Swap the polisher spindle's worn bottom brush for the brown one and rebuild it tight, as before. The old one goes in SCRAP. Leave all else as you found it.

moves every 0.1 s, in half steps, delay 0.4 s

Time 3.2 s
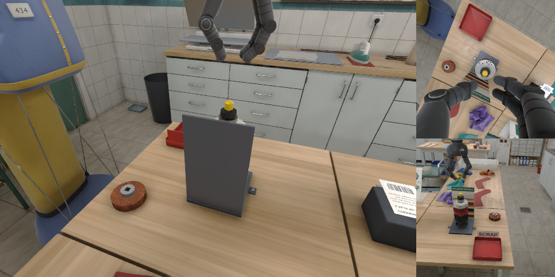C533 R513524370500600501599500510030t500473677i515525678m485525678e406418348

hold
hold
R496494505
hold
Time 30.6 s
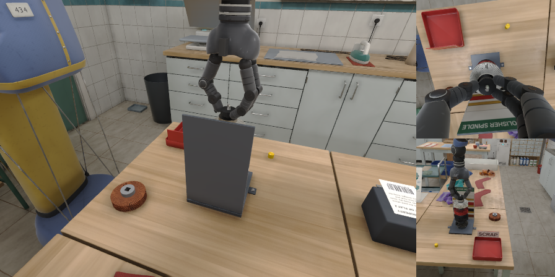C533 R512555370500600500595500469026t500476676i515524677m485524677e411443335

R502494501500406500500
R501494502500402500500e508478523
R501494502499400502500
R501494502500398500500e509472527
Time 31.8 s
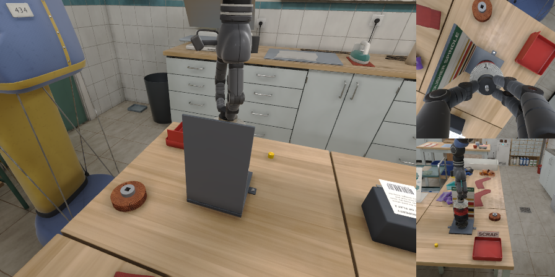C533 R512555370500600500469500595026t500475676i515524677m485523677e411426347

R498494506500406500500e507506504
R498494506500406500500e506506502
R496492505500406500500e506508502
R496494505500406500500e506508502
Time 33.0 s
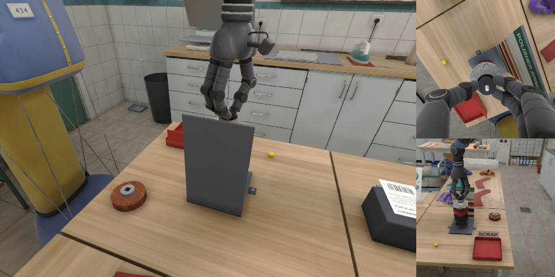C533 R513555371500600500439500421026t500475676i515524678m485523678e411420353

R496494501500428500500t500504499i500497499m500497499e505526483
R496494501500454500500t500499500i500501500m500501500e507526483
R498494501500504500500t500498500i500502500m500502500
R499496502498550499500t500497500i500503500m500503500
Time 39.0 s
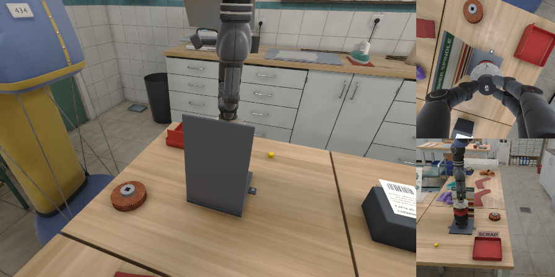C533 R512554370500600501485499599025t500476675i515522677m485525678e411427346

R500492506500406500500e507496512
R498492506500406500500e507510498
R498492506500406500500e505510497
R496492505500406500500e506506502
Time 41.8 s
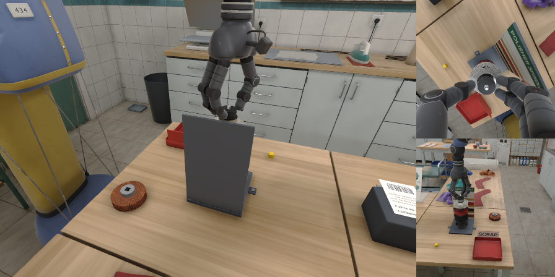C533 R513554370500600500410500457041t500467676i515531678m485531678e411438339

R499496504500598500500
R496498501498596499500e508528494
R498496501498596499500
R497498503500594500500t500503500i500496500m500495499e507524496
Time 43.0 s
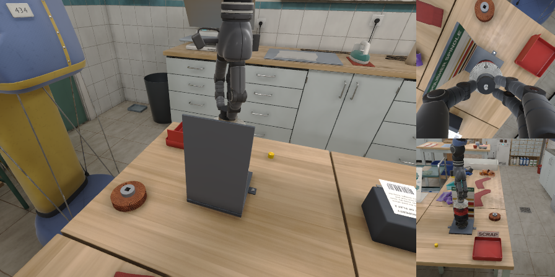C533 R512554370500600500486500599031t500472676i515526678m485525678e411444335

Rt500535482i500474489m500473488
R497496503t500534483
Rt500533484i500475490m500474489
hold
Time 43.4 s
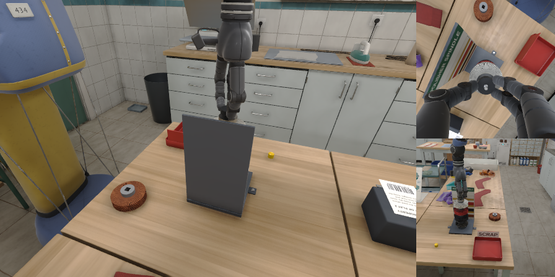C533 R512554370500600500486500599024t500475675i515522677m485522677e411444335

Rt500532485
Ri500476491m500475490
R499496504498486499500
R499496504498464499500t500531486
R499496504500440500500
R499496504500418500500
R499496504500406500500e507476521
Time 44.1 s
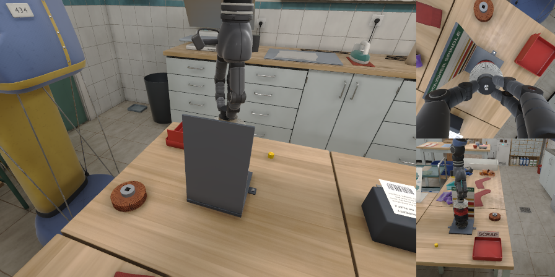C533 R512554370500600501485499599024t500476675i515522677m485522677e411444335

R499496504500402500500
R499496504500400500500
R499496504500398500500t500530486i500477491m500476490e505476524
R499496504500398500500
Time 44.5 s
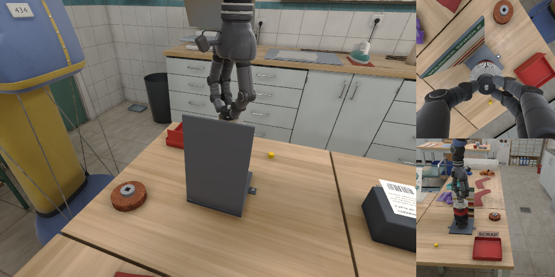C533 R513554370500600500439500579024t500476675i515522677m485522677e411439338

R499494504500398500500t500529487m500476491
R499494504500400500500e503472526
R497494503501398498500m500476490
R497494503500396500500e503468532
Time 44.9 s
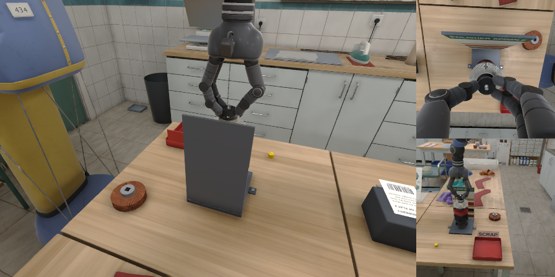C533 R513554370500600500401499514024t500476675i515522677m485522677e412432343

R498492501500396500500
R497492503500402500500
R498490501502406501500t500528488i500478492m500477491e503486518
R498490501502406501500e504498507
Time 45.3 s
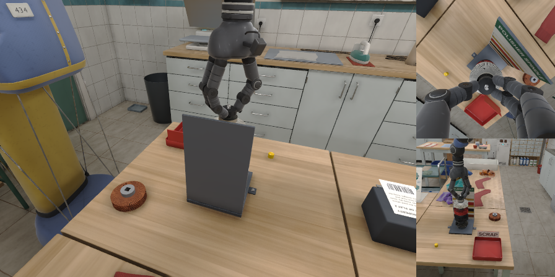C533 R512554371500600500419500441024t500476675i515522677m485522677e411425349

R498496501500408500500e504508501
R497496503500418500500e505520489
R497496503500436500500e505532474
R498498501500460500500e506530479
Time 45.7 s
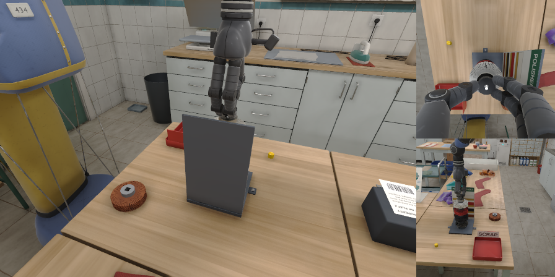C533 R512553371500600500480500402024t500476675i515522677m485522677e411420353

R498498501500484500500
hold
Rt500526489i500480492m500478491
Rt500521492i500484494m500482493
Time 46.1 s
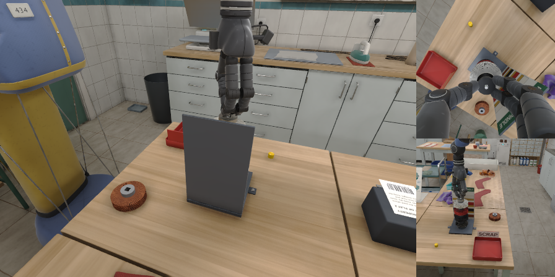C533 R512553371500600500535500406024t500476675i515523677m485522677e410423349

R499482504t500515495i500488496m500486495e505510497
R499464504t500514496i500489497m500488496e499510489
R499444502t500515495e496512484
R501430502e498506491
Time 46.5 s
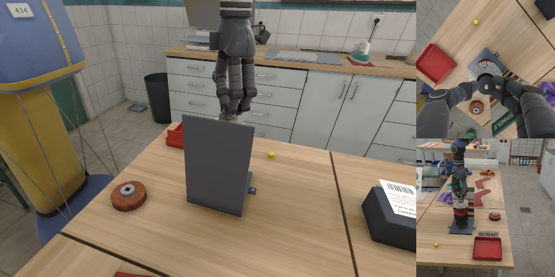C533 R512553371500600500538500408024t500476675i515522677m485522677e410423349

R509444505499510502500t500517494i500488496m500486496e509506505
R520472510499526502500t500519493i500486495m500485495e524514517
R544508513500550500500
R565534514498572499500t500518493
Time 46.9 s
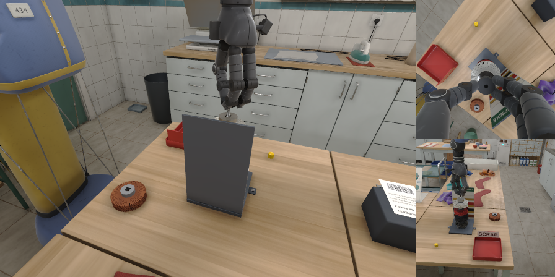C533 R512545370500600500538500408025t500475676i515523678m485522677e408424346

R577550516498584499500i500487495
R578552518498586499500
R572554518499588498500
R566556517499588498500e563580556
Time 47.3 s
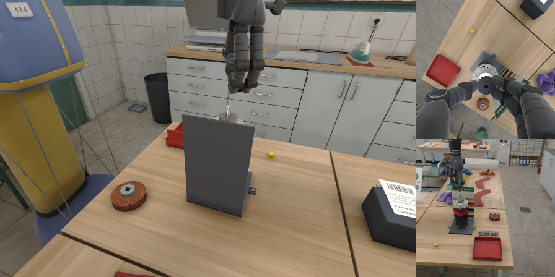C533 R519541372500600501511501401025t500475676i515523677m485522678e416430351

R559562513499588498500
R554566515497588497500
R546576513497588497500
R538580511499586498500
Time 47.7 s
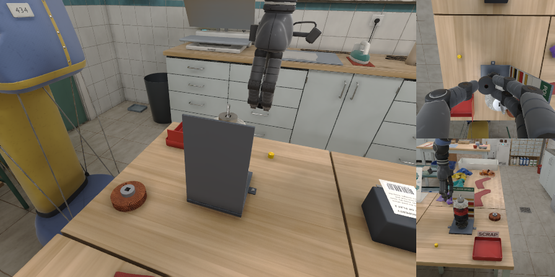C533 R536554375499600501448500415025t500475676i515523677m485522678e430447361

R531586507499588498500
R525588507499588498500
R523590509499588498500
R521590508498588499500e535600581
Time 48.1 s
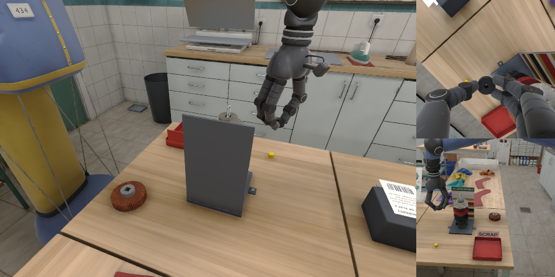C533 R548570378499600501406500465025t500475676i515523677m485522678e440467371

R516584509498570499500
R510570507497544497500
R501562502497522497500e511570549
R496556501499508498500e509562542
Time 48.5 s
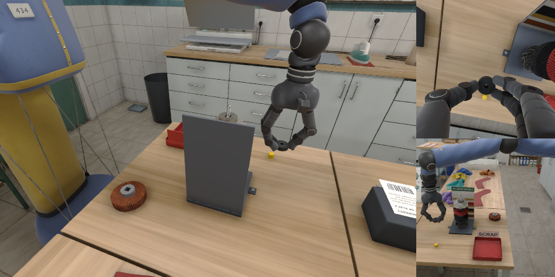C533 R554590379499600501405499531025t500475676i515523677m485522678e446487383

R495540505e507550535
R495524505t500516494i500489496m500487495e504536528
Rt500507498i500495499m500494498e504524522
Rt500499500i500501500m500501500e504516516
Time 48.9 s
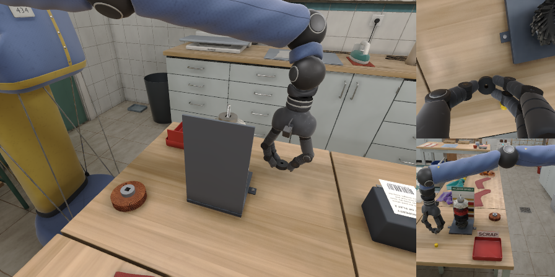C533 R557606379500600500418500558025t500475676i515523677m485522678e448500392

Rt500498500i500501500m500502500e502512513
Rt500497500i500503500m500503500e502512513
Rt500497500i500504500m500503500e504514516
Rt500494500i500507500m500508500e504514516
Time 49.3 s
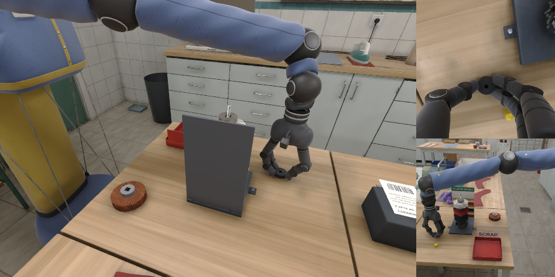C533 R558611380500600500418500558026t500474676i515523678m485523678e449503394

Rt500496500e504514516
Re502514513
R491494504t500499500
R493480504
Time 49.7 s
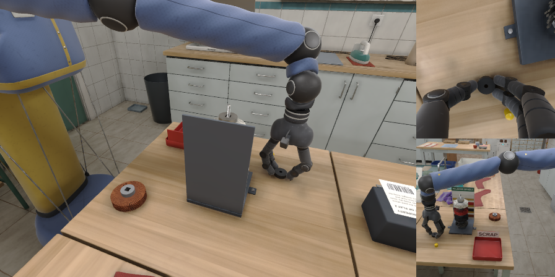C533 R558611379500600500418500558034t500471676i515527678m485526678e449503393

R491460504e502480501
R484434506500512500500e496452472
R474412509500528500500e488434449
R464402517500548500500e483436443
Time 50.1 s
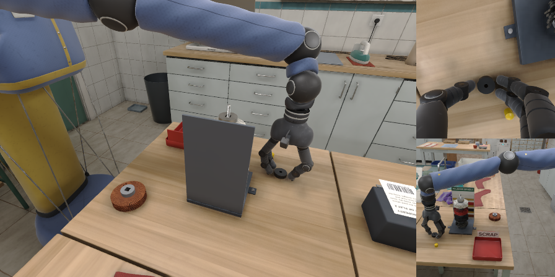C533 R558611380500600500418500558043t500467676i515532678m485532678e449502393

R456398523499566502500e479444444
R454400529501576502500e478454452
R454406530501578502500e479462463
R458398530501578502500e481448474
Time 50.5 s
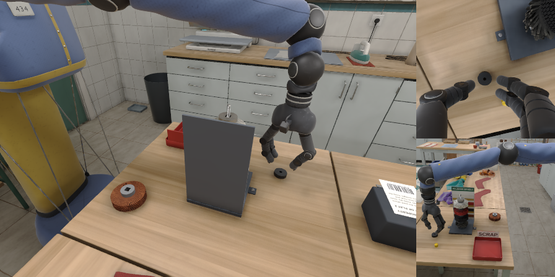C533 R555595381501600500427501569043t500467676i515532678m485532678e445486378

R458402530501576502500e484440485
R460400530501576502500e483426495
R458400530501578502500e482422499
R455404525501580502500e478428496
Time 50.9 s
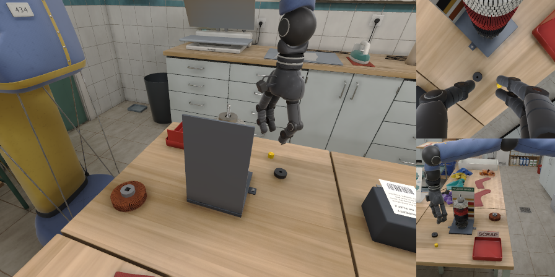C533 R546574386501600499475501597043t500467676i515532678m485532678e438473364

R454418514499580502500e474438490
R451434498499582502500e469450479
R444458478501584502500e465470461
R440484456502584501500t500493500i500507500m500507500e457478446
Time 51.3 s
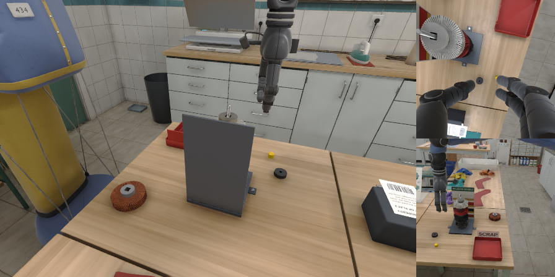C533 R537553392501600500532500595043t500467676i515532678m485532678e432455359

R437508436500584500500t500484500i500516500m500515500e449470444
R437528428500582500500t500477500i500523500m500522500e448466450
R443542432500576500500t500478500i500522500m500522500e454476456
R453556447502560501500e468506458
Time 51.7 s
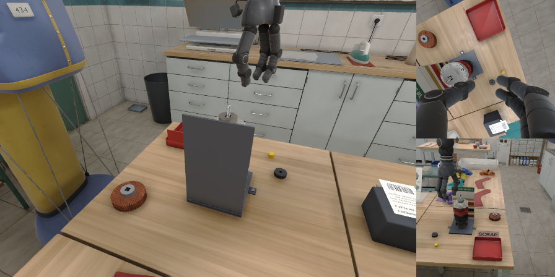C533 R526541389501600500581500558044t500466676i515532678m485533678e422445349

R471570469502532501500e490534468
R485576485t500498500
R496560499
R497538503t500509500i500493500m500493500
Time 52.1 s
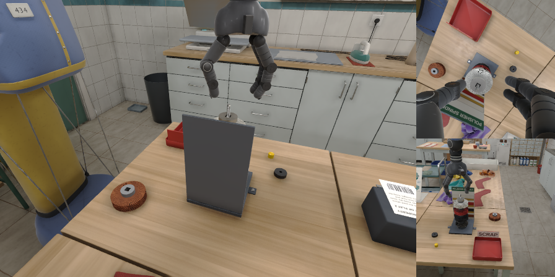C533 R514549374500600500600500503092t500442677i515556678m485556678e412440338

R497516503t500503500i500499500m500499500
R497504503t500506500i500496500m500496500
R497500503t500502500i500495500m500495500
Rt500507500m500495500
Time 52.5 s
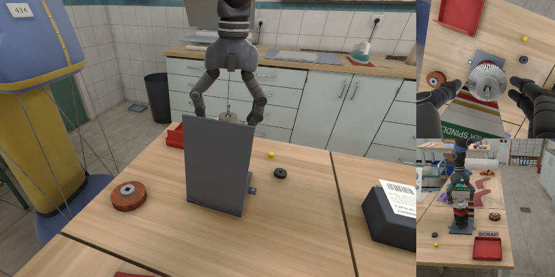C533 R512564370500600500600500494099t500438677i515560678m485560678e413447335

Rt500502500i500499500m500501500
Rt500504500i500501500m500501500
Rt500504500i500495500m500495500
Rt500511499i500489500m500489500
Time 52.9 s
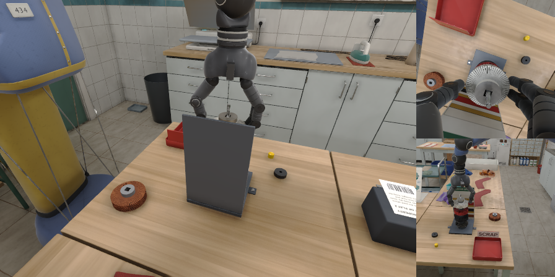C533 R511565370500600500600500495088t500445677i515555678m485556678e413448334

R499490502t500515498i500485499m500485499
R499472502i500487499m500487499
R497444503t500516498i500485499m500485499
R497414503t500517498e494458515
R499400502e494450521
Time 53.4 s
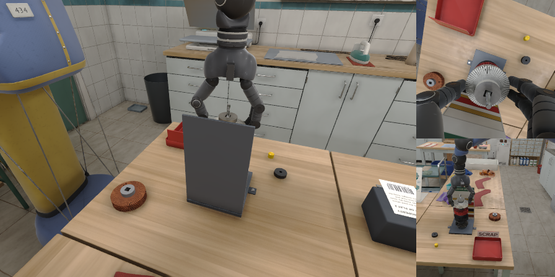C533 R511566370500600500600500495082t500450677i515554678m485555678e413448334

R502398501e496456522
R512416493e505470524
R531446480e522486533
R551484467e540508541
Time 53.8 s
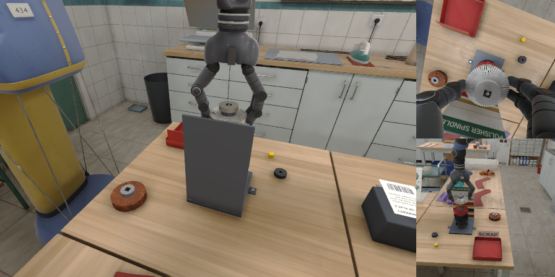C533 R512552370500600500600500495081t500450677i515553678m485554678e410439336

R570510453e557530549
R575530449498500499500e564546552
R568552453e563560547
R555570462e557568539
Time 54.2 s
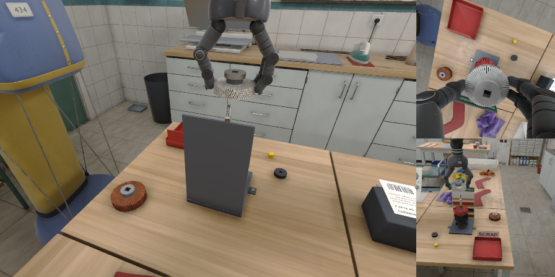C533 R516538367500600501600500495081t500450677i515553678m485554678e412435342

R539586474e549576526
R528594483e541578518
R523602484e539582517
R522602488e538582521
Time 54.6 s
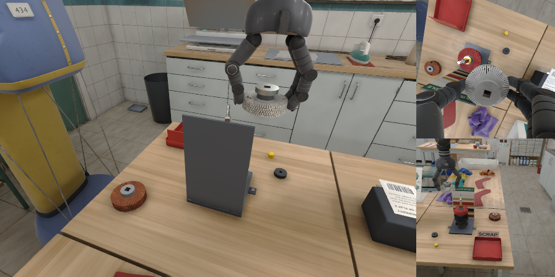C533 R532547356499600501600501495081t500450677i515553678m485554678e424445352

R522602488
R522602488
R522602488
R519596491e534610541
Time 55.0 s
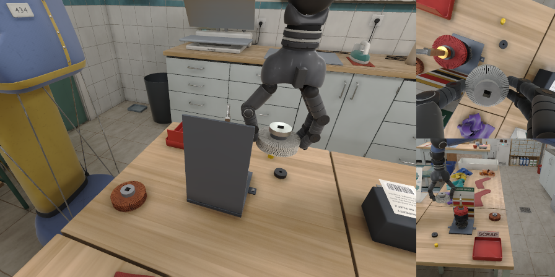C533 R539568352499600501600501495081t500450677i515553678m485554678e432460356

R512586493e527600537
R505574497e520576531
R500562500
R495548503
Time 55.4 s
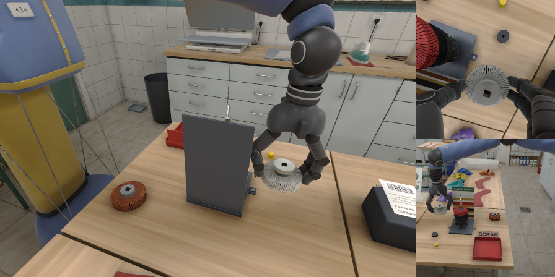C533 R545591348499600500600501494081t500450677i515553678m485554678e438480362

R495530503
R495516503t500510499i500491500m500492500
Rt500502500i500499500m500499500
R497496503t500499500i500501500m500501500
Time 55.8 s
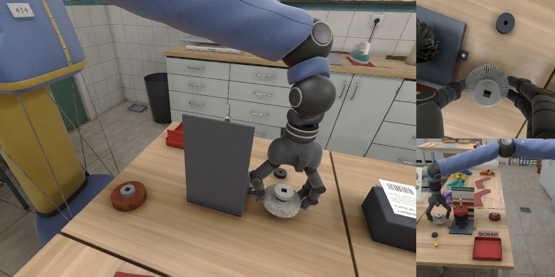C533 R547607347499600500600501494081t500450677i515553678m485554678e440491365

R495496503t500498500i500502500m500502500
R495496503t500497500i500504500m500504500
Rt500492500i500506500m500506500
Rt500491500i500507500m500507500
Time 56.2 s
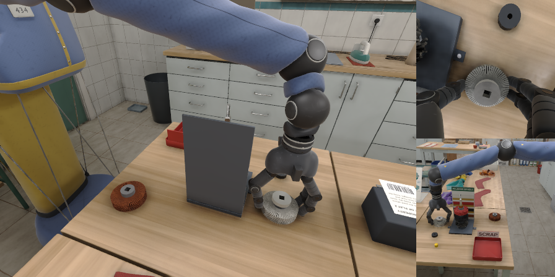C533 R547611347500600500600500494083t500448677i515553678m485555678e440493365

Ri500503500m500502500
Ri500501500
R493496502
hold
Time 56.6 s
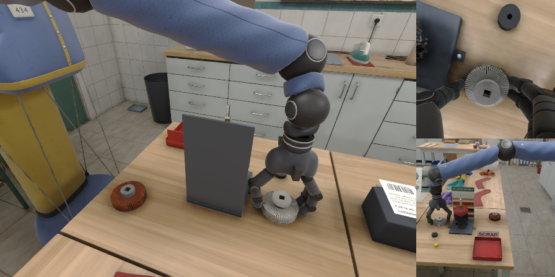C533 R547611347500600500600500494094t500443677i515558678m485560678e440492365

hold
hold
R495476505
R495454505
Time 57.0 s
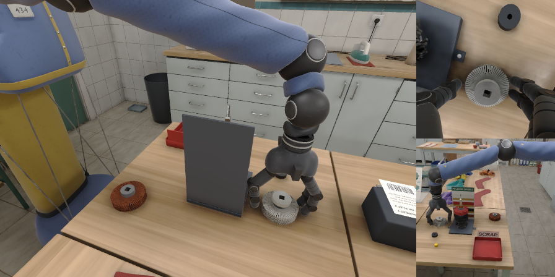C533 R547611347500600500600500494100t500438677i515561678m485561678e440492365

R496424507
R496408515
R494400536494500500500
R494408559487500502500e506438529
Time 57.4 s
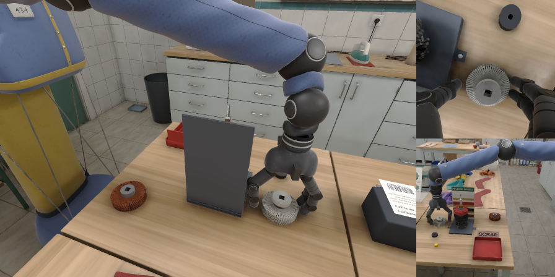C533 R547608347500600500600500494100t500438677i515561678m485561678e439489363

R494414571487500502500e513440543
R495416576487500502500
R493418575487500502500
R493420575487500502500
